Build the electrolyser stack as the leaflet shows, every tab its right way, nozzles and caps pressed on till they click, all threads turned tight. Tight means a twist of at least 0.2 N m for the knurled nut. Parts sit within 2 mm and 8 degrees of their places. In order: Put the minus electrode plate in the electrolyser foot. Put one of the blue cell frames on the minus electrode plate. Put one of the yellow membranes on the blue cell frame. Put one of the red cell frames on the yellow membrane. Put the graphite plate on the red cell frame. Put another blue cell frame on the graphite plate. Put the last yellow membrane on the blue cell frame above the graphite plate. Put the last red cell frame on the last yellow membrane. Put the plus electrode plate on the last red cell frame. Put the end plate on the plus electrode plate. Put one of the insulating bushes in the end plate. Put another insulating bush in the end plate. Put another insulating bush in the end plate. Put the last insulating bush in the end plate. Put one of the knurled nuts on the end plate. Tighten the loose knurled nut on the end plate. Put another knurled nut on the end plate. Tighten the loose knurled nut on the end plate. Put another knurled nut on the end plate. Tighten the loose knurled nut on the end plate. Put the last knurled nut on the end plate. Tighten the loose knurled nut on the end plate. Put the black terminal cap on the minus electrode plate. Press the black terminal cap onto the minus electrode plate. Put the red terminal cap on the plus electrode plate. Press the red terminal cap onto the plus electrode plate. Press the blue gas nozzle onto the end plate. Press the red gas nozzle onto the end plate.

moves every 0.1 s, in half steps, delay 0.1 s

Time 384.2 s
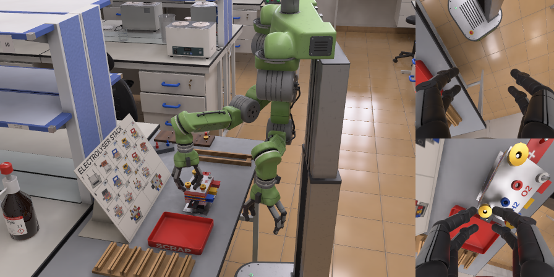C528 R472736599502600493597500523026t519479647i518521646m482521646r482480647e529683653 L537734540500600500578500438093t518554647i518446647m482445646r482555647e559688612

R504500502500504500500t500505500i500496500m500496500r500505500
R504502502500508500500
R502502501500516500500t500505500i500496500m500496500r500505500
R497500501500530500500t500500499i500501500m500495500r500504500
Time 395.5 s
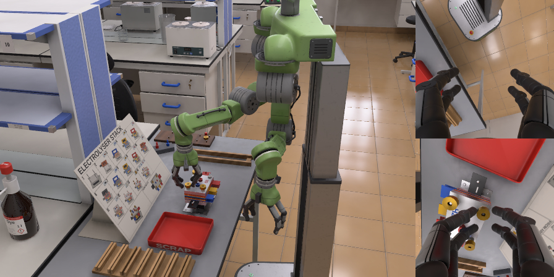C528 R470737606499600507402500480026t518479646i518521647m482521647r482479646e529674652 L537734540500600500578500438093t518554647i518446647m482445646r482555647e559688612

R494498495499390502500
R495498496500390500500
R498498495500390500500
R499500493500388500500
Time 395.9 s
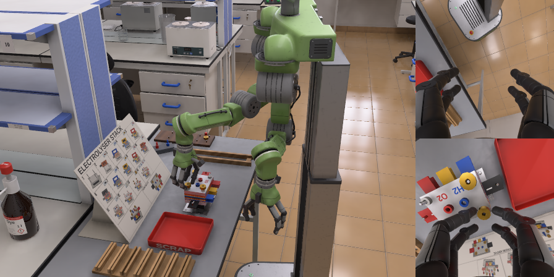C528 R469736604494600503447500415026t518479646i518521647m482521647r482479646e530678653 L537734540500600500578500438093t518554647i518446647m482445646r482555647e559688612

R501500494500388500500
R501498494499390502500
R503498493499390502500
R505500494500388500500
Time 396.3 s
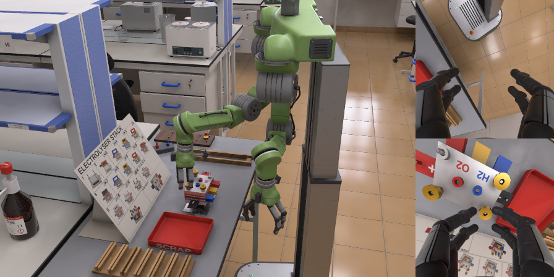C528 R468737603493600498526499403026t518479646i518521647m482521647r482479646e531682654 L537734540500600500578500438093t518554647i518446647m482445646r482555647e559688612

R506500492500388500500
R506498492500390500500
R509498491499390502500
R510498489499390502500
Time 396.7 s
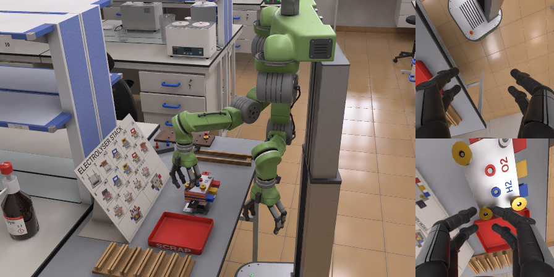C528 R470736600498600493593500462026t518479646i518521647m482521647r482479646e530685653 L537734540500600500578500438093t518554647i518446647m482445646r482555647e559688612

R510498489500412500500
R505498494500456500500
hold
Ri500499499
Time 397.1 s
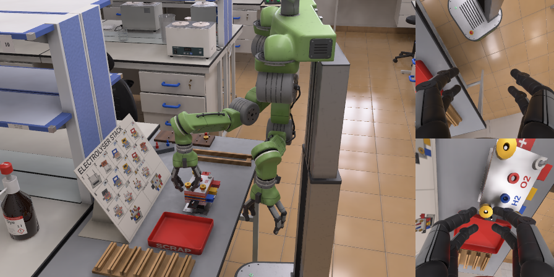C528 R471736599500600493600500501027t518479646i518522647m482521647r482479646e529686652 L537734540500600500578500438093t518554647i518446647m482445646r482555647e559688612

hold
R504498502t500505500m500495500r500505500
R506500501502498501500i500499500
Rm500495500
Rt500499500m500495500r500505500
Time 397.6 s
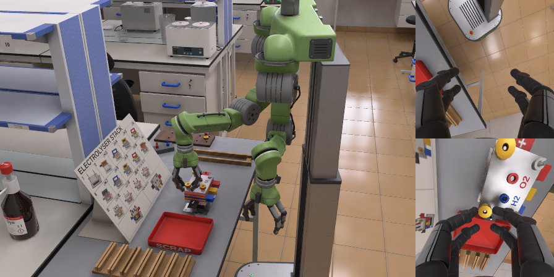C528 R471737599500600493600500502023t518482647i518521646m482517647r482483646e529686652 L537734540500600500578500438093t518554647i518446647m482445646r482555647e559688612

Rt500504498i500494498m500495498r500505498
Rt500514494i500481493m500482492r500518492
Rt500523490i500469486m500472485r500528485
Rt500525488i500467483m500473484r500527484
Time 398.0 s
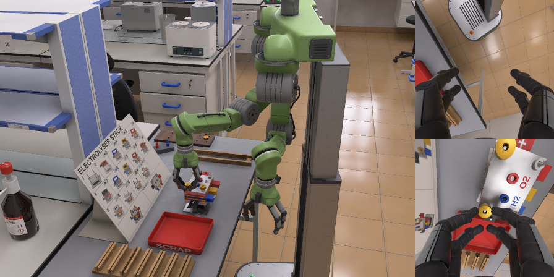C528 R471737599500600493600500502018t518484646i518518646m482505642r482494642e529686652 L537734540500600500578500438093t518554647i518446647m482445646r482555647e559688612

R502498501500508500500t500525488i500467483
R499498502500520500500r500522487
R497498501499536502500
R497498503499554502500
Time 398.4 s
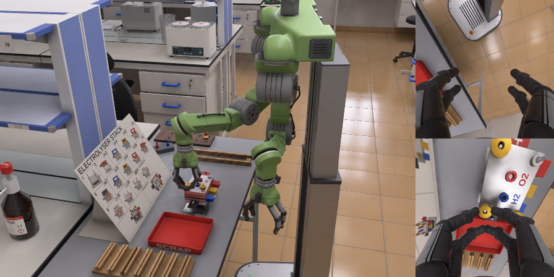C528 R470737599499600493599500488018t518484646i518518646m482505642r482495642e529685652 L537734540500600500578500438093t518554647i518446647m482445646r482555647e559688612

R494498504500564500500
R494498504500568500500
R494498504500570500500
R495498506500568500500
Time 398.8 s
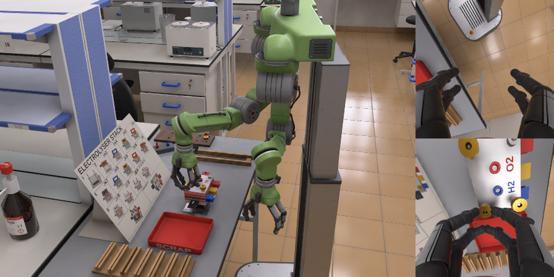C528 R469737600496600494586501449018t517484646i518518646m482505642r482495642e530684653 L537734540500600500578500438093t518554647i518446647m482445646r482555647e559688612

R495498506498568499500
R502498496500484500500
hold
hold
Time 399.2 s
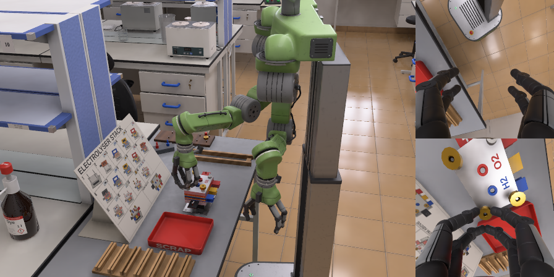C528 R469737601496600495578500438016t518485646i518517645m482505642r482495642e530683653 L538734541500600500578500438093t518554647i518446647m482445646r482555647e559688612

hold
hold
hold
R500500500500500500500
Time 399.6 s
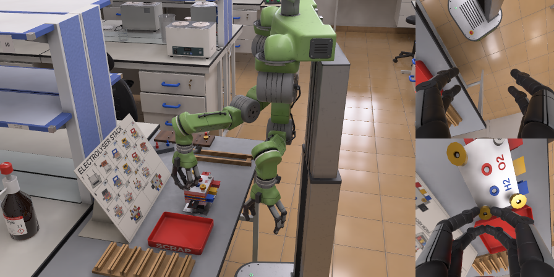C528 R469737601496600496579500439016t519485646i518517645m482505642r482495642e530683653 L538734540500600500578500438093t518554647i518446647m482445646r482555647e559688612

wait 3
Rt500518492i500475489m500483491r500517491
Rt500506497i500491497m500494497r500506497
Rt500499500i500501500m500501500r500499500
Rt500499500i500501500m500502500r500498500
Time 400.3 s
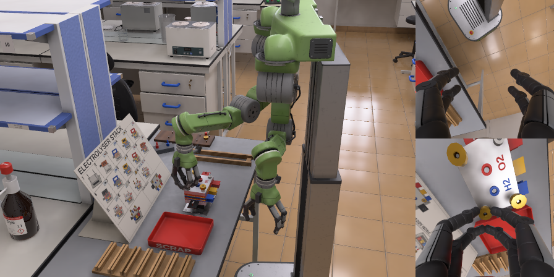C528 R469737601496600496579500439017t519485646i518518646m482505643r482495642e530683653 L538734540500600500578500438093t518554647i518446647m482445646r482555647e559688612

Rt500499500i500501500m500503500r500497500
Rt500498500i500501500
Rt500497500i500502500m500503500r500497500
Rm500502500r500498500
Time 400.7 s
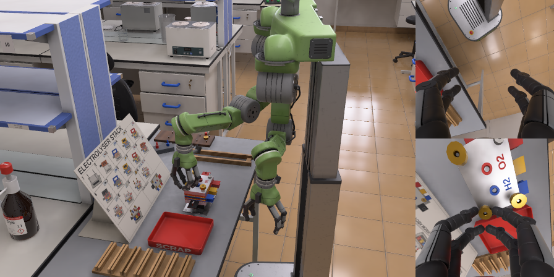C528 R469737600496600496579500439023t519482646i518520646m482509643r482491643e530683653 L537734540500600500578500438093t518554647i518446647m482445646r482555647e559688612

Rt500499500m500501500r500499500
Rm500505501r500495501
R502498501500504500500i500499500m500508502r500492502
R498496499497520501500t500499500m500508503r500491503
R494496495497536503500m500507503r500493503
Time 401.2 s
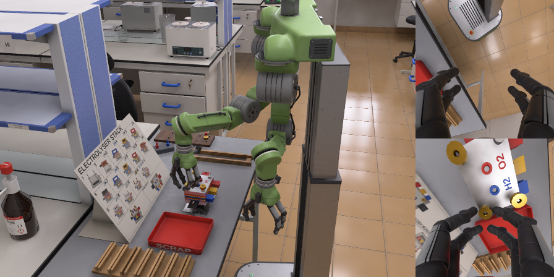C528 R469737600496600496577500437025t519480646i518521646m482515644r482485644e530683653 L537734540500600500578500438093t518554647i518446647m482445646r482555647e559688612

R495498497497528501500
Rr500498501
R502498501
Rm500501500
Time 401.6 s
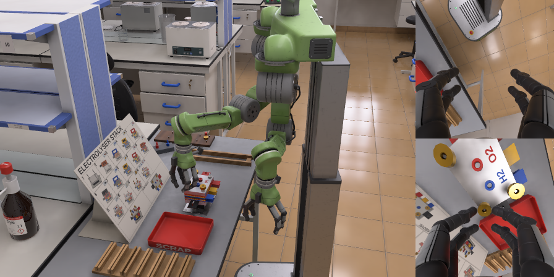C528 R468737600495600495567500425025t519479646i518521646m482520646r482480646e529683652 L537734540500600500578500438093t518554647i518446647m482445646r482555647e559688612

Rt500502500i500499500m500498500r500502500
R504498502500494500500t500504500i500493500m500495500r500504500
R505498503502488501500i500496500
R505500503t500499500i500496500m500495500r500504500
R505500503i500501500m500495500r500504500
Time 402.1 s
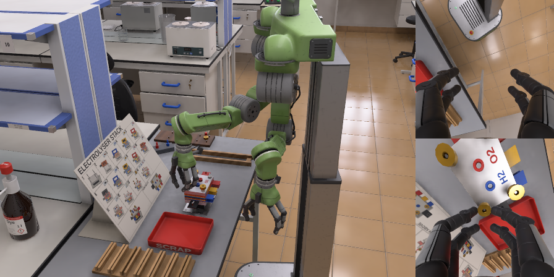C528 R468736600495600495570500429022t519481647i518519647m482516646r482483646e530683653 L537734540500600500578500438093t518554647i518446647m482445646r482555647e559688612

Rr500504500
Rt500510497i500487495m500489495r500511495
Rt500520492i500474488m500477488r500523488
R502500501500502500500t500526488i500465481m500470481r500529482
